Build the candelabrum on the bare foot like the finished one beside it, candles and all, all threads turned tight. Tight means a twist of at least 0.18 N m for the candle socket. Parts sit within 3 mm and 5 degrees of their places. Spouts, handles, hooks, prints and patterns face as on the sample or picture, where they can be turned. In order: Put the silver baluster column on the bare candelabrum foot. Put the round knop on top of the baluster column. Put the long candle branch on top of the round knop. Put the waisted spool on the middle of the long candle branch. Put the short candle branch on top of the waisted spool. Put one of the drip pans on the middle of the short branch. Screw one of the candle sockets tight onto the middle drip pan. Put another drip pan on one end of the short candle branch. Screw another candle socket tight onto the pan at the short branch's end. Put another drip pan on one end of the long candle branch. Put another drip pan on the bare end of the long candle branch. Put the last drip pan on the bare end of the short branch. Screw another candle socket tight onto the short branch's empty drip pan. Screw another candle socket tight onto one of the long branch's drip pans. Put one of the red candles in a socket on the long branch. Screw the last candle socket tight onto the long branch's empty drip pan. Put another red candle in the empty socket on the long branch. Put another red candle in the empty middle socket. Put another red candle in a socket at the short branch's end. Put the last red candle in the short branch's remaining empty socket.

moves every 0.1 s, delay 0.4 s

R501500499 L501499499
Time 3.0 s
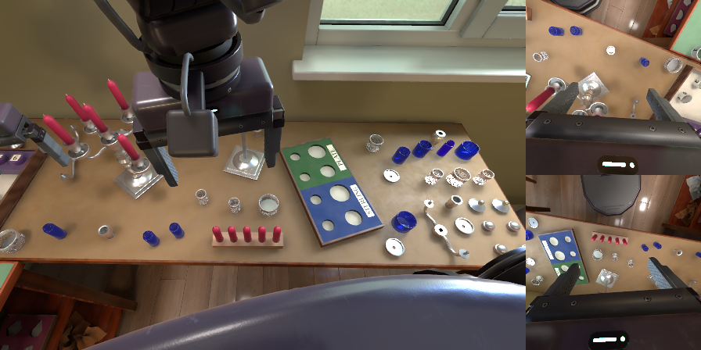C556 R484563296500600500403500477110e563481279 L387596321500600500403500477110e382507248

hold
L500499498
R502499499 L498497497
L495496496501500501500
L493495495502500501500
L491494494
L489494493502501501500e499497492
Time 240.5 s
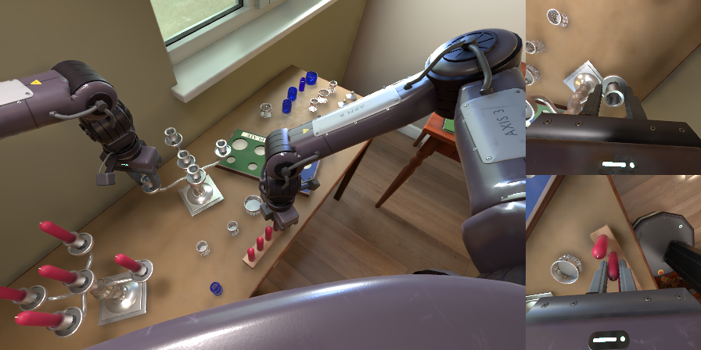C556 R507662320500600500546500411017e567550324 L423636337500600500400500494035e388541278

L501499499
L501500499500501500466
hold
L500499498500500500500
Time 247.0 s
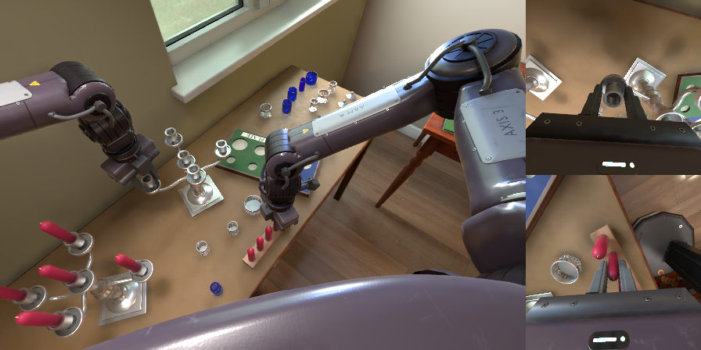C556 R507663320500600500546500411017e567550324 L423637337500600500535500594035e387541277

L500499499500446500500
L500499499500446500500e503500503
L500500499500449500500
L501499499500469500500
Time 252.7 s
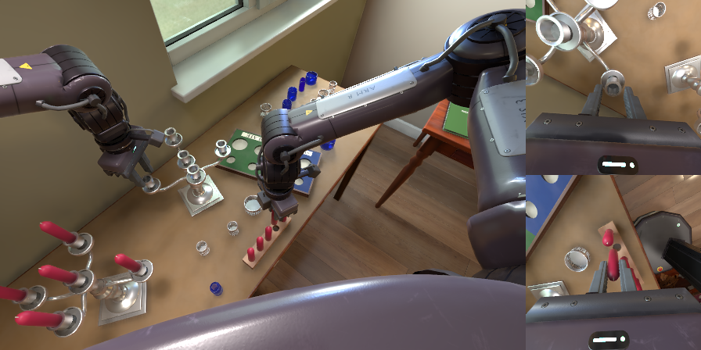C556 R503647324500600500546500411017e568542323 L423628337500600500481500402034e390528277

R468458532e464477497
R466463534e457475494 L501499499
R463467537e452481492
R462474539
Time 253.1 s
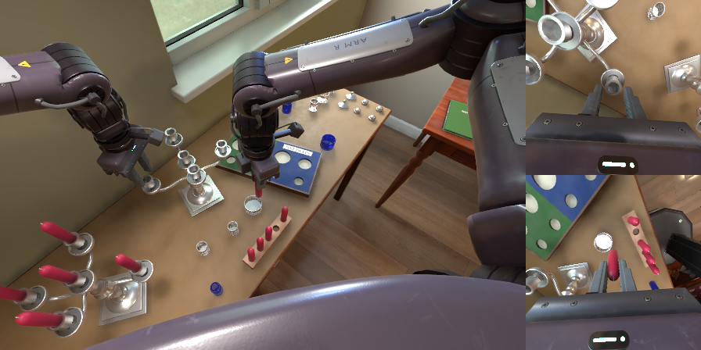C556 R491626337500600499546499411017e559531323 L423629337500600499481499402034e391528277

R464481538e442501489
R470490531e446504486
R479496523
R490499512
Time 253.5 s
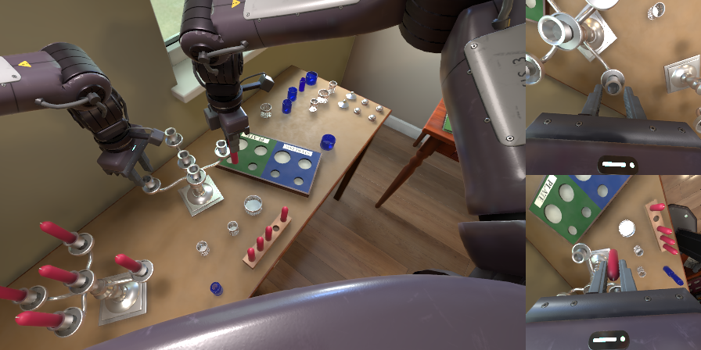C556 R475612354501600499546499411017e538523320 L423629337500600500481500402034e391528277

hold
R503500499
R503500499
hold
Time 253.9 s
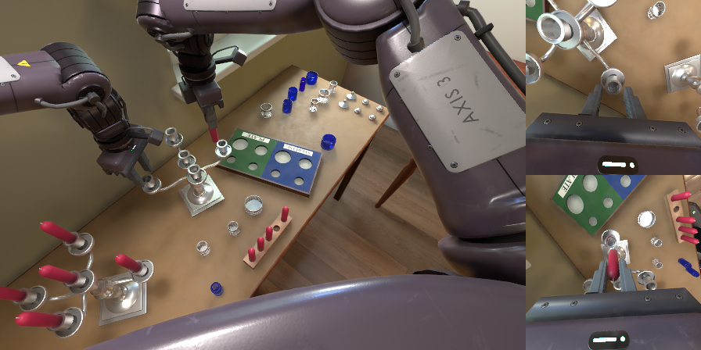C556 R465609364500600499546499411017e522524315 L424628337500600500481500402034e392528277

hold
hold
R503499498
R503499497
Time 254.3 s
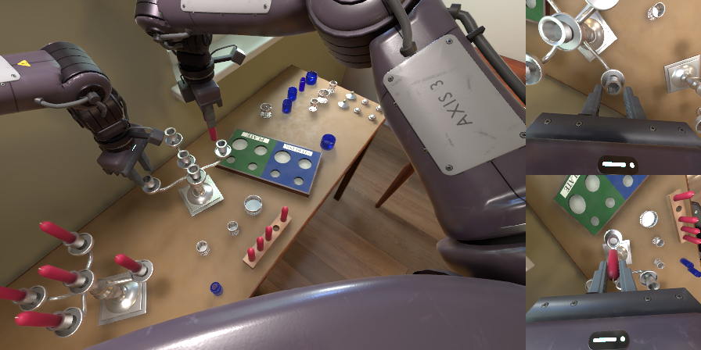C556 R465609365500600500546500411017e521525315 L423628337500600500481500402034e391528277

hold
hold
hold
R509505501
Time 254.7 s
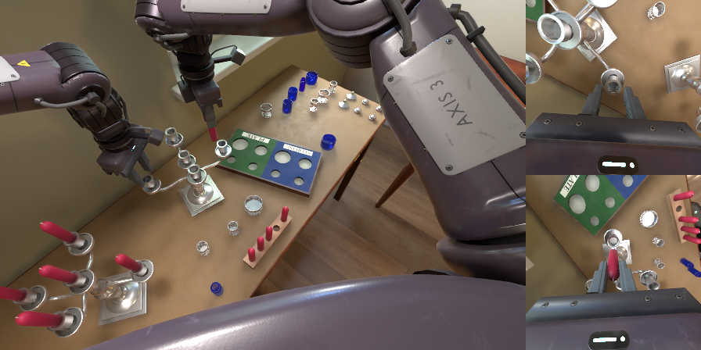C556 R465609364500600500546500411017e522524315 L423628337500600500481500402034e391528277

R516511504
R513513504
R507512501
R503512499501500500500
R501512498
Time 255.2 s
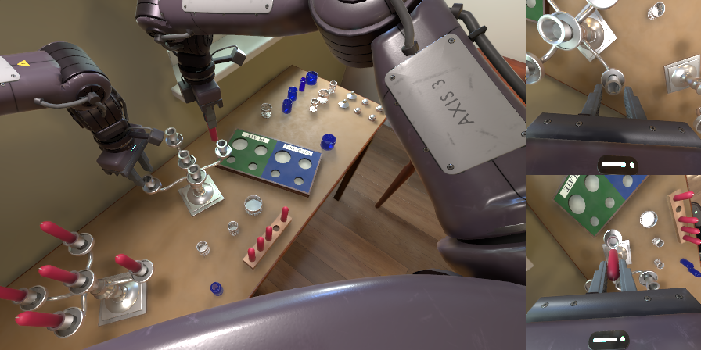C556 R467611365500600500546500411017e525525317 L424628337500600500481500402034e391528277

R501511498
R502512499
R502514499
R502514499
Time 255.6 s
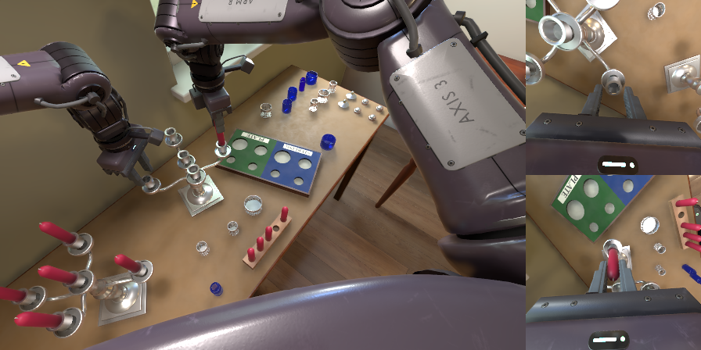C556 R469617366500600500546500411017e525528318 L423628337500600500481499402034e391528277

hold
R502507498
hold
hold
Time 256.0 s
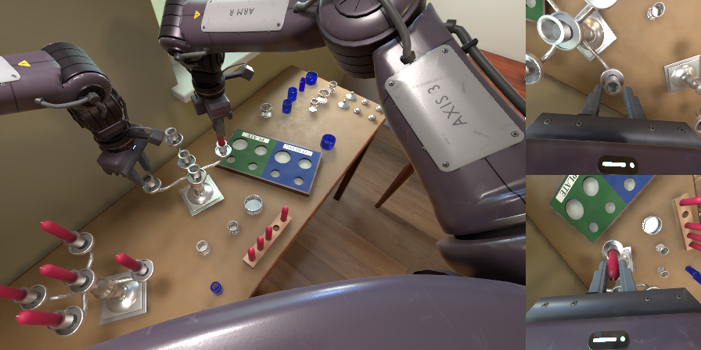C556 R469621367500600500546500411017e525530319 L423628337500600500481500402034e391528278

R502503499
R502499499
hold
hold
hold
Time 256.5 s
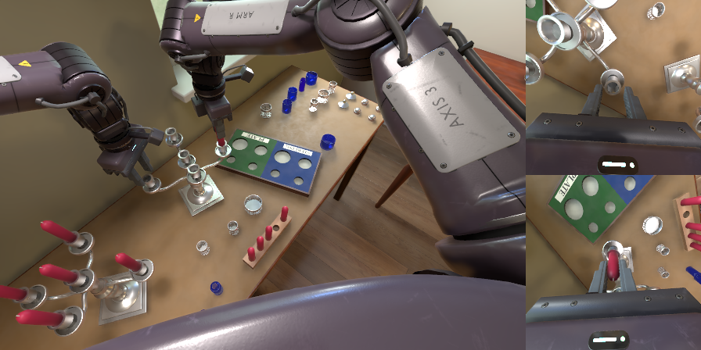C556 R469621367500600500546500411017e525530319 L423628337500600500481500402034e391528278

R502499498500500500513
hold
hold
hold
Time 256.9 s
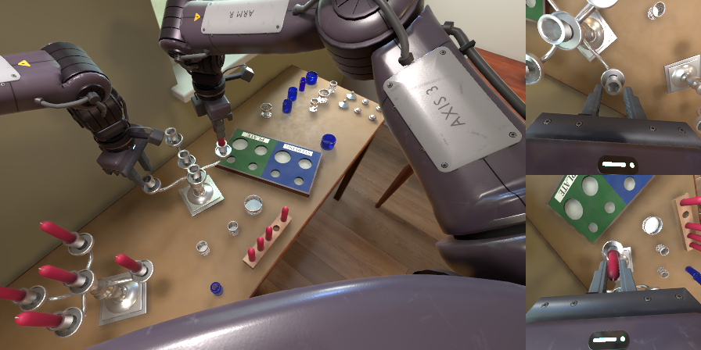C556 R469621366500600500546500411017e525530318 L423628337500600500481499402034e391528277

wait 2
R502493499 L504497492500499500500
R502483499 L508493481501496500500
R502475498501500500504 L514490468501493500500
R502473497 L523491455500490500500
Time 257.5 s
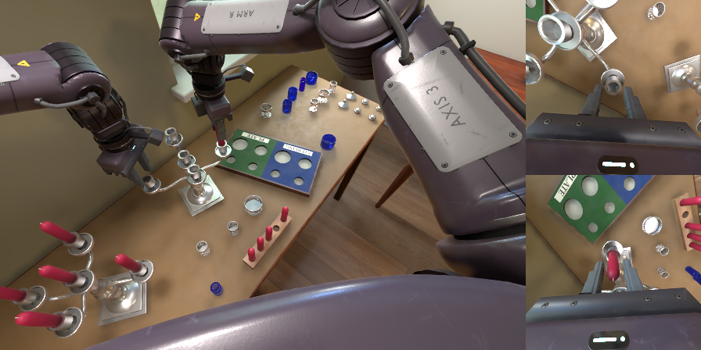C556 R469621366500600500546500411030e525530318 L423628337500600500481500402034e391528277

R502480498 L532496451500488500500
R502491499 L539503454500488500500
L545510461499487500500
L550515468499487500500e520506525
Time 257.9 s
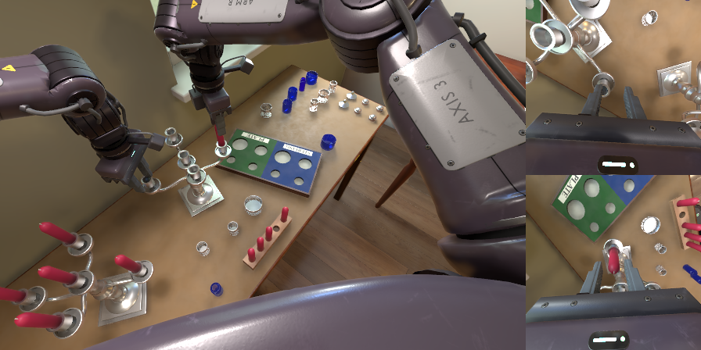C556 R469613366500600501546500411034e526525317 L428626327500600500489500401034e386527270

L553518473499487500500
L554520478500487500500
L556522486500487500500
L557523493500487500500
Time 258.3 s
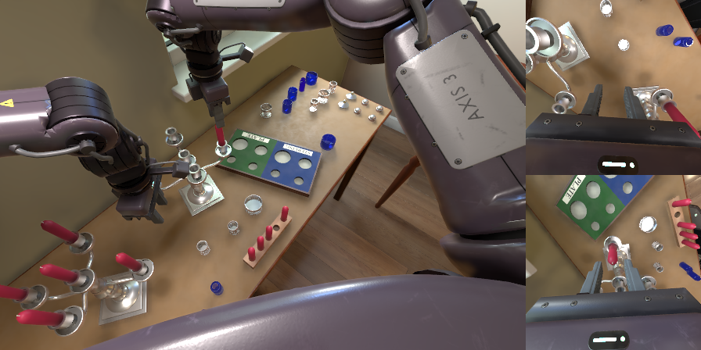C556 R469609367501600501546500411034e525524317 L445628309500600500508500400034e389529276

L556522500500488500500
L555521507500488499500
L549517511501489499500
L537511512501492500500
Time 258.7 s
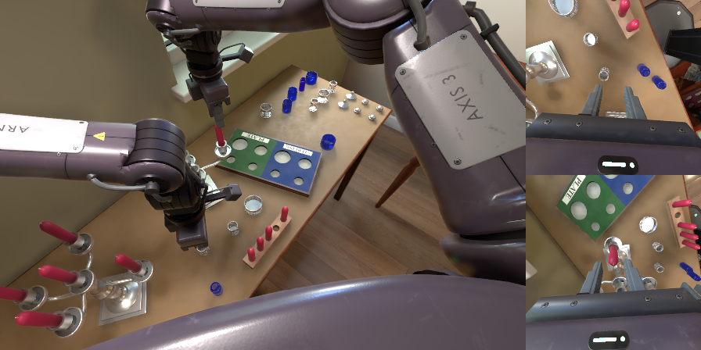C556 R469609366500600501546500411034e525524317 L469637300499600500527500404034e407537291

L523506509500495500500
L509502503
hold
hold
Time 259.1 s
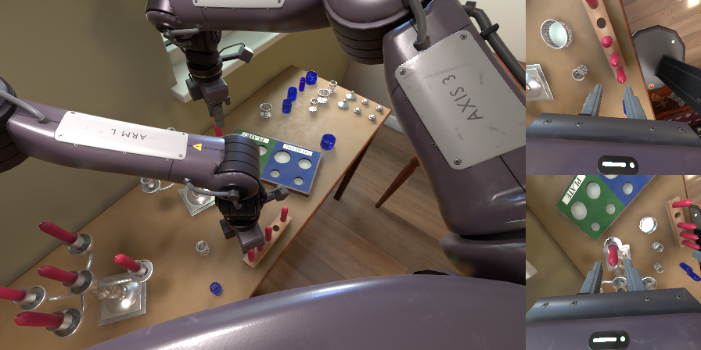C556 R469609366500600501546500411034e524524316 L491646303499600500543500410034e427546299

hold
hold
L500500500
L499500500
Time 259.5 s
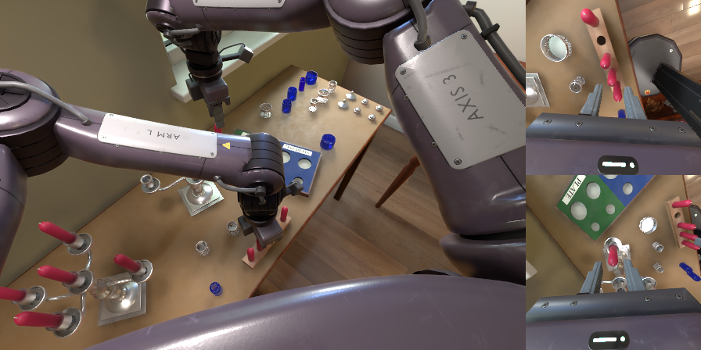C556 R469609366500600501546500411034e525524316 L495647305499600500546500411034e429547299

hold
hold
L500499499
L500501499
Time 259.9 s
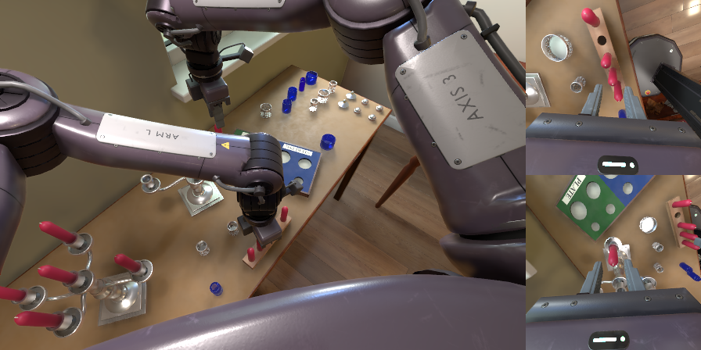C556 R469609366500600501546500411034e525524316 L495647306500600500546500411034e429547299

L500510499
L501520499
L501526499501500499500
L500527500
L500522499
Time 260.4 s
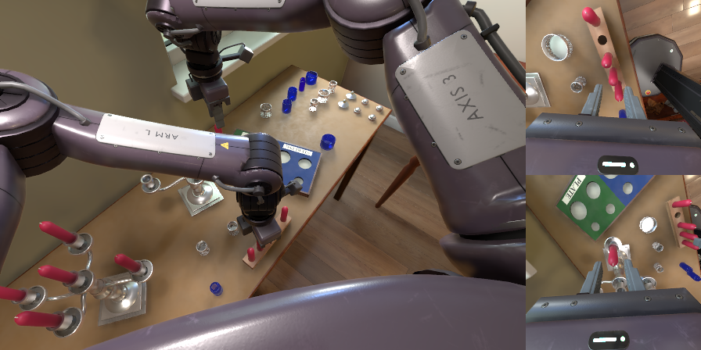C556 R469609366500600501546500411034e525524317 L495649306500600500546500411034e429548299

L501515499
L500507499
hold
hold
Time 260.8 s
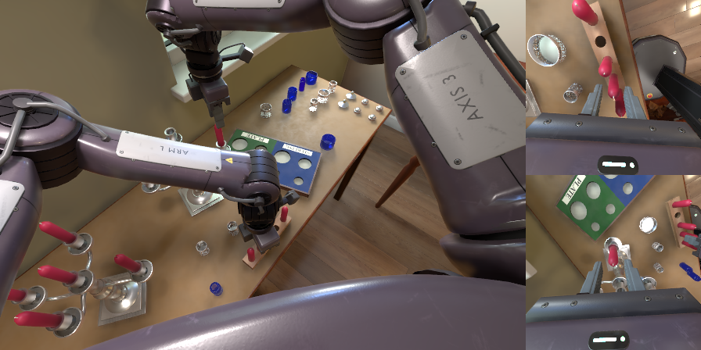C556 R469609366500600501546500411034e525524316 L495660306500600500545500411034e431554299

L500499499500500500492
hold
hold
hold
L501500499500500500492
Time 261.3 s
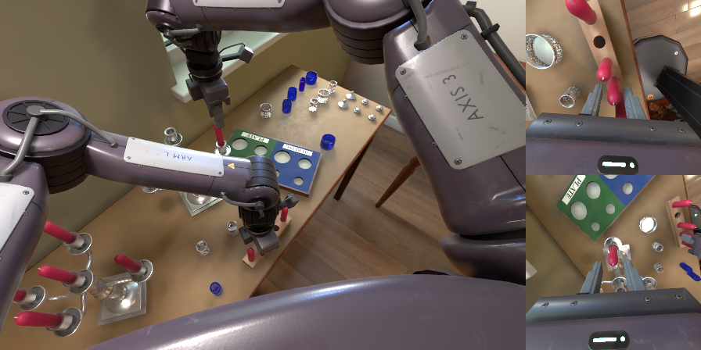C556 R469609366500600501546500411034e525524317 L495662306500600501546500411034e431556299

hold
L500499499500500500492
hold
hold
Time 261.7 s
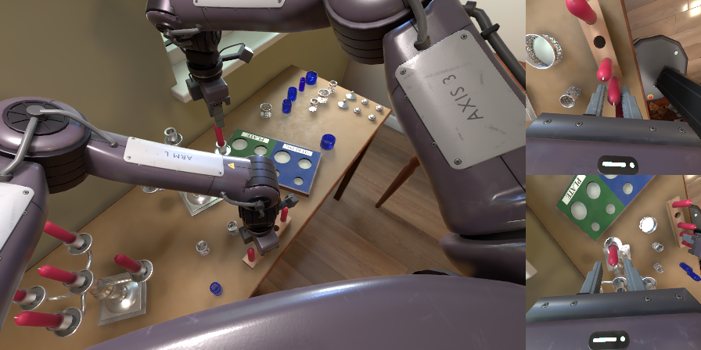C556 R469609366500600501546500411034e525524317 L495662306500600500546500411019e432556299

hold
L500489498
L499478499e495485500
L493472502e491480500
L486468504
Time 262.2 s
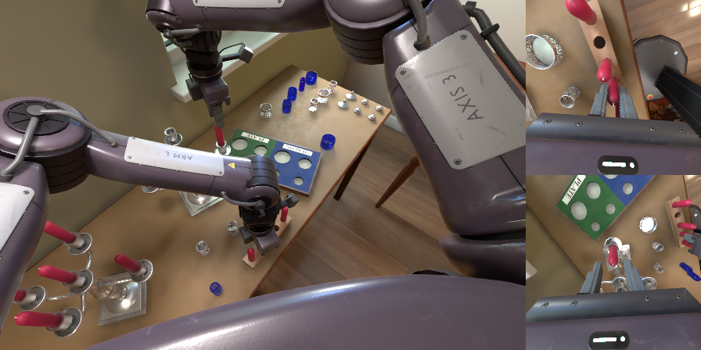C556 R469609366500600501546500411034e525524316 L495662306500600500546500411017e432556299

L475461508
L465454513
L459453515
L457454515e466464480
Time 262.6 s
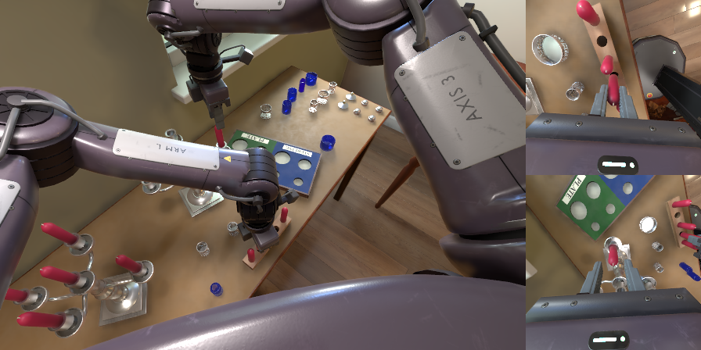C556 R469610366500600501546500411034e524524317 L493653307500600501546500411017e427548299

L456456516e470460476
L455458517e471467474
L453461517
L450464518500499501500e477477473
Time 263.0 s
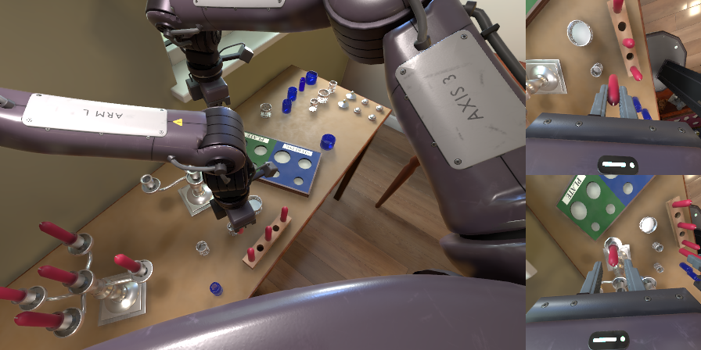C556 R469609366500600501546500411034e525524316 L477633313501600501546500411017e410533292

L447469520e483476473
L445474521e485484477
L445484521e487494484
R503498497 L446494520
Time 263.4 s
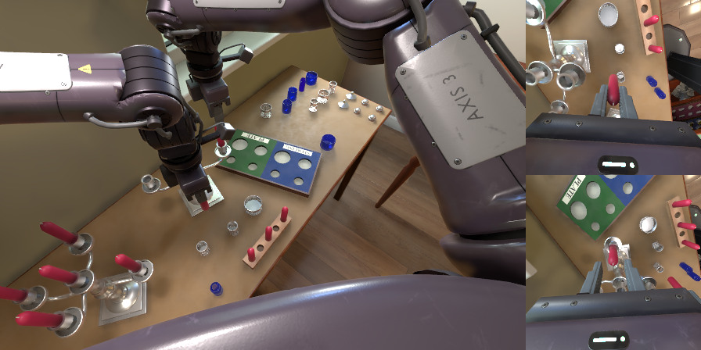C556 R469610366500600501546500411034e525524317 L457616321501600500546500411017e397520279

R509492492500500499500 L456504516
R518487486501500498500 L470510511
R530490475501500497500e531483502 L487507505
R540499466502500496500e539484502 L498501501
